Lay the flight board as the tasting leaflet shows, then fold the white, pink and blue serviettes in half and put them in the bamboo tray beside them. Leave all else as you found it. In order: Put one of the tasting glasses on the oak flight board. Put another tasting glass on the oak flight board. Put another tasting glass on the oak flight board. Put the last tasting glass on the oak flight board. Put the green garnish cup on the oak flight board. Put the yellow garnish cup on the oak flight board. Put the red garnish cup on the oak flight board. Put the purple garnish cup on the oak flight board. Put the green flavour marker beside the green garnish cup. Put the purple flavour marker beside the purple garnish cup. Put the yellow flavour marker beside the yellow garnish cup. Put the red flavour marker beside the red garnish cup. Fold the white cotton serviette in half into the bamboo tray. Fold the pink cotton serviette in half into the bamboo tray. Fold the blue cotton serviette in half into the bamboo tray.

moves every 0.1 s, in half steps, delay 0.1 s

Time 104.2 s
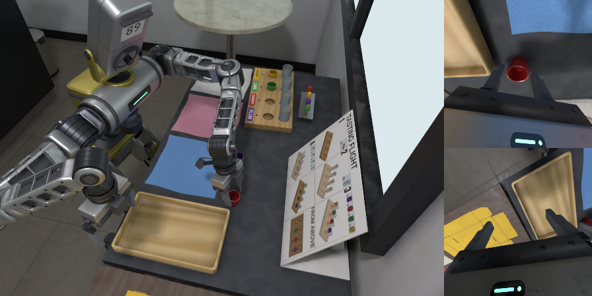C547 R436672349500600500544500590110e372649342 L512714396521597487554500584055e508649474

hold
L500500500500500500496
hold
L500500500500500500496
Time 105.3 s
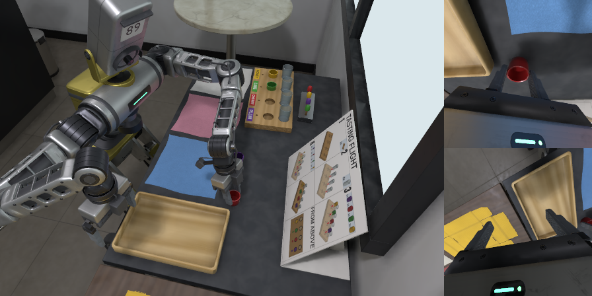C547 R436672349500600500544500590110e372649342 L512714396521597487554500584044e508649474

L500468500
L500462500e497476504
L500448500e495468503
L501436504e496466510
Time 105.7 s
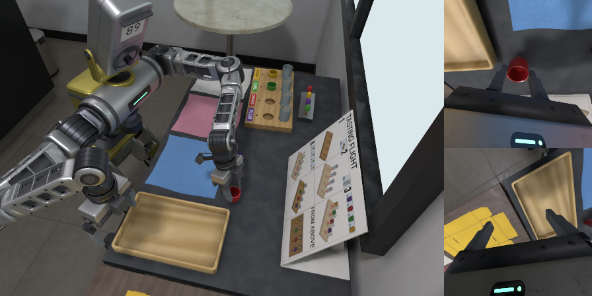C547 R436672349500600500544500590110e372649342 L511708396521597486554500584044e508645475

L510442526500498500500e507468530
L518458552500496500500
L525478571500494500500
L530494580500492500500
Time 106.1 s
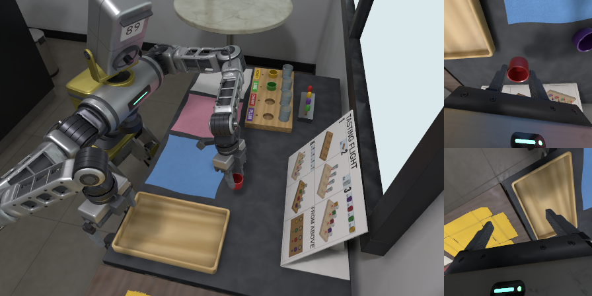C547 R436672349500600500544500590110e372649342 L513696402522597487552500585044e510639481

L531500582500490500500
L529500582502490500500e518494578
L529500582502492500500e512492577
L529500582500492500500e510498579
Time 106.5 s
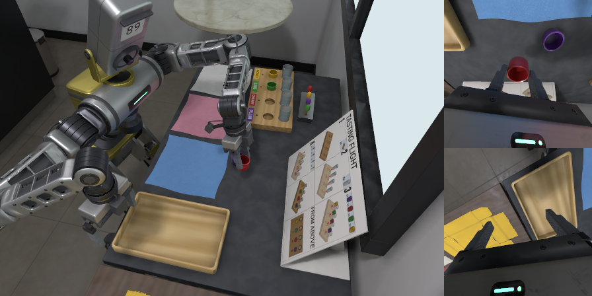C547 R436672349500600500544500590110e372649342 L520695420523597488547500588044e515638498

L529500582500492500500e505500580
L529500582502492500500
L529500582502492500500
L531500584500492500500
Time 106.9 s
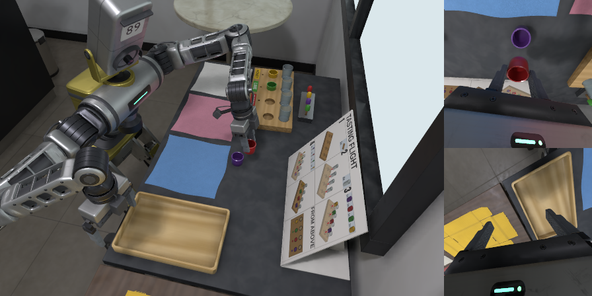C547 R436672349500600500544500590110e372649342 L526695438523597489541500591044e516638516

L531500584500492500500
L529500582502490500500e484508572
L529500582502490500500e479504569
L529500582500492500500
